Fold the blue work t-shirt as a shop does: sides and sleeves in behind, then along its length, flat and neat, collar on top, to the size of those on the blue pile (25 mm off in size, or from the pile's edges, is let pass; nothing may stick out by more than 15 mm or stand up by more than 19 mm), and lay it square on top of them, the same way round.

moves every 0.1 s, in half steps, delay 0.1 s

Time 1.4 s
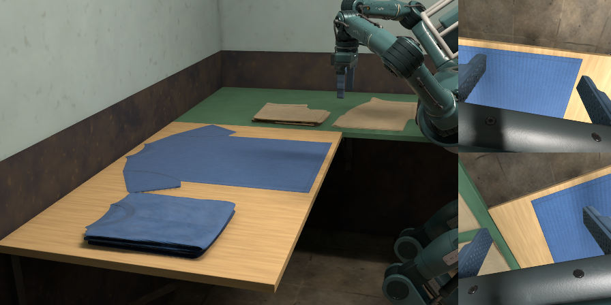C520 R602606749500600500458500409110e667563787 L584610680500600499458499409110e604571608

hold
E510498
E535493
E568486
E595480
E605478
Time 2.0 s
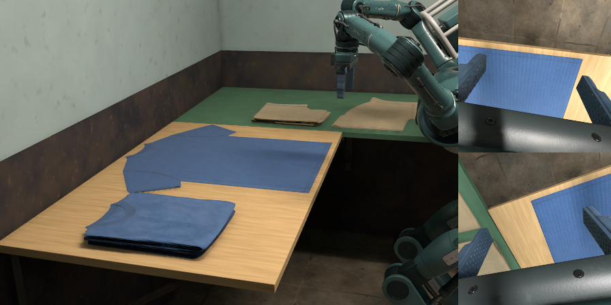C520 R602606749500600500458500409110e667564787 L584610680500600499458499409110e604571608

E595480
E567486
hold
hold
hold
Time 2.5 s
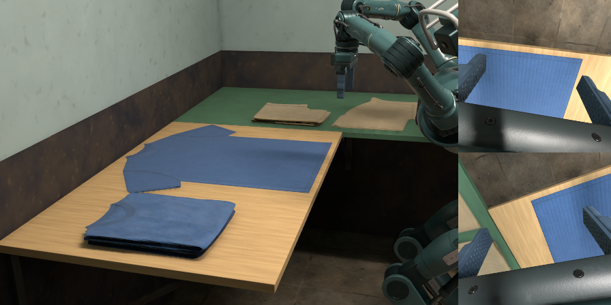C520 R602606749500600500458500409110e667564787 L584610680500600499458499409110e604571608

hold
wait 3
R500494500 L500494500
R500480500e500482500 L500480500e500482500
R500464500e500464500 L500464500e500464500
R500452500e500454500 L500452500e500454500
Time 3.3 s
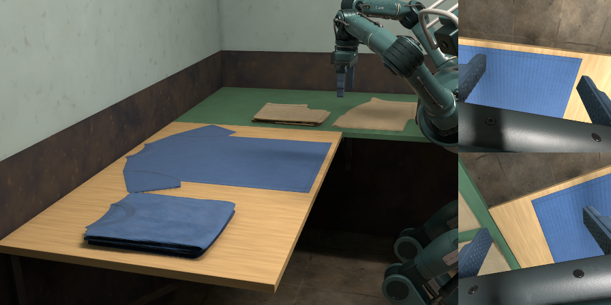C520 R602603749501600500458500409110e667560787 L584607680500600499458499409110e604567609

R500450500e501454498 L500450500e501454503
R500452500e501456498 L500452500e502456501
R500458500e500460500 L500458500e500458500
R500460500e500460500 L500460500e500460500
R500462500e500460500 L500462500e500460500
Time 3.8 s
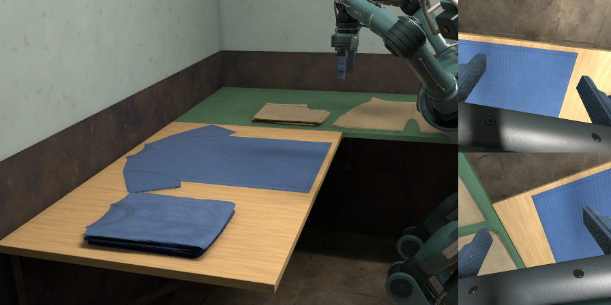C520 R602590749500600500458500409110e667548786 L584594680500600499458499409110e605555609

R500468500e499462502 L500468500e499462497
R500482500e499472504 L500482500e497472497
L500496500
hold
R500500500
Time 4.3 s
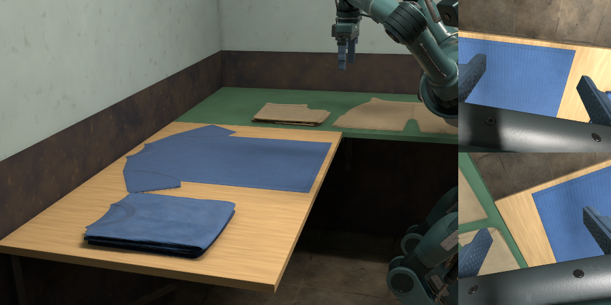C520 R602585749500600500458500409110e667542787 L584589680500600499458499409110e604549608

hold
hold
B503502500
B512506500
B523511500
B533516500
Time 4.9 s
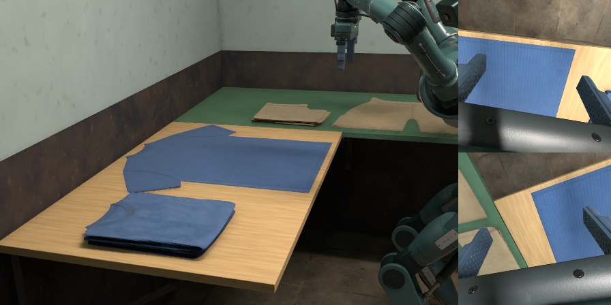C520 R599584749500600500458500409110e661542787 L581589679500600499458499409110e599549608

B541521500
B549525501
B554528501
B558529500
B559530500
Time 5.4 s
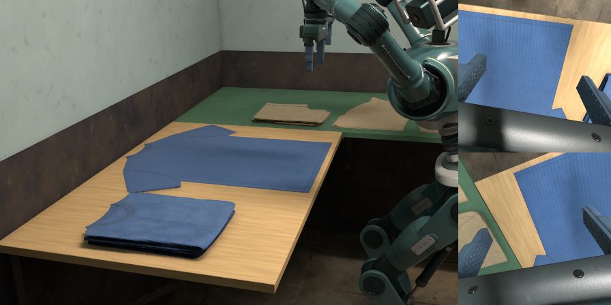C520 R570585747500600500458500409110e632542786 L553589678500600499458499409110e570549607

B558529500
B555528501
B551526501
B545523500
B537518500
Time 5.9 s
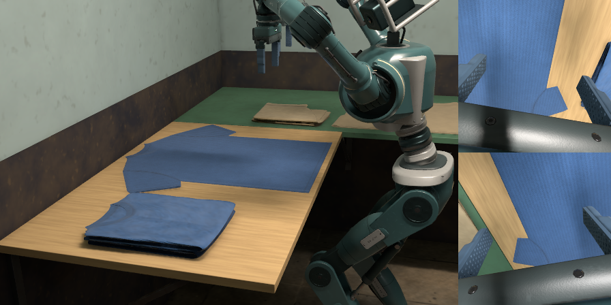C520 R539585746501600500458500409110e604542785 L522589677500600499458499409110e543549606

B527514500
B517509500
hold
hold
hold
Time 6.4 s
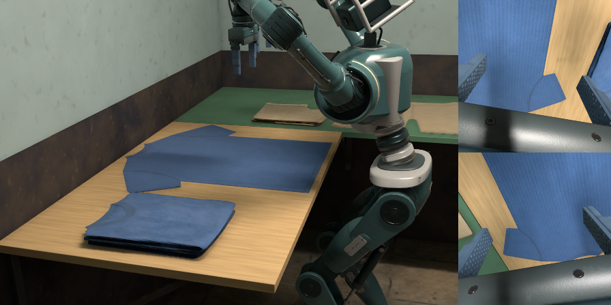C520 R524585746501600500458500409110e590542784 L507589676500600499458500409110e528549605

hold
hold
hold
hold
hold
B500500499
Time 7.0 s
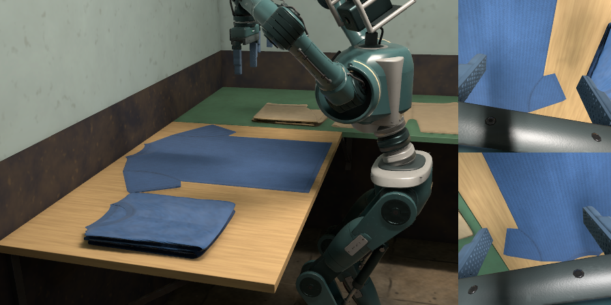C520 R525585746500600500458500409110e590542784 L508589677500600499458499409110e528549605

B500500497
B500500496
B500500494
B500500492
B500500490
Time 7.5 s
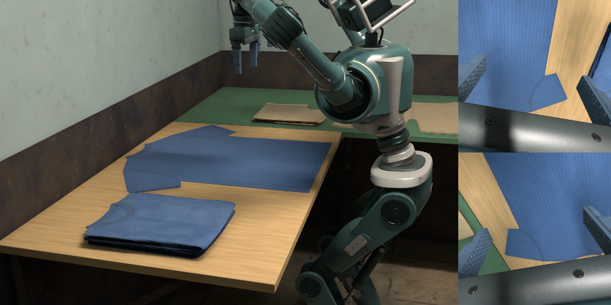C520 R526585747500600500457500410110e592542784 L508589678500600499457499410110e527549607

B500500489
B500500488
B500500486
B500500485
B500500484
